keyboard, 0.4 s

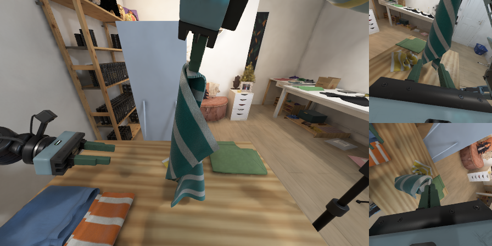R 22 13 271, -10 78 61, 27 -57 77, 2. L -214 240 260, 92 31 22, 24 0 -97, 40. Base. Head 0 29. Camera 816, 0 48 88, 100 0 0

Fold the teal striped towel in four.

R> x2
